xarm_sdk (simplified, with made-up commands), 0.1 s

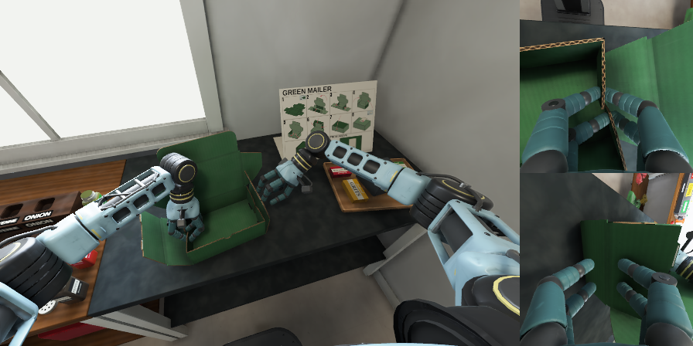R 490 -140 100, -13 74 -66, -12 65 75, 30, tips 19 -23 131, 19 23 131, -19 23 131, -19 -23 131. L 449 119 49, -29 17 -94, 3 99 16, 0, tips 18 0 126, 19 -13 128, -19 -2 122, -19 11 127. Base. Head -15 47. Camera 127 -21 612, 66 -18 -73, -26 -97 0
right.set_servo_cartesian([490.1, -140.0, 99.7, 131.4, 0.3, -169.8])
right.set_gripper_position(227)
right.move_thumb(18.7, -23.3, 130.9)
right.move_index(18.6, 22.8, 130.8)
right.move_middle(-18.6, 22.6, 131.0)
right.move_ring(-18.6, -22.8, 131.4)
left.set_servo_cartesian([449.4, 119.2, 48.6, 170.1, -16.8, -178.9])
left.set_gripper_position(0)
left.move_thumb(18.1, 0.4, 125.9)
left.move_index(18.6, -12.9, 127.8)
left.move_middle(-18.6, -1.6, 122.5)
left.move_ring(-18.6, 11.4, 127.3)
base.move(0.0, 0.0, 0.0)
head.move(-14.9, 47.0)

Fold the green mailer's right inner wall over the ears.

right.set_servo_cartesian([490.3, -112.1, 96.3, 129.2, 0.3, -169.9])
right.set_gripper_position(230)
right.move_thumb(18.7, -22.7, 130.9)
right.move_index(18.6, 23.1, 130.8)
right.move_middle(-18.6, 23.8, 131.2)
right.move_ring(-18.6, -22.8, 131.5)
left.set_servo_cartesian([448.0, 118.6, 37.4, 170.0, -16.9, -178.9])
left.move_thumb(17.9, -14.0, 116.8)
left.move_index(18.6, 3.5, 121.1)
left.move_middle(-18.6, 5.2, 119.7)
left.move_ring(-18.6, -5.1, 119.7)
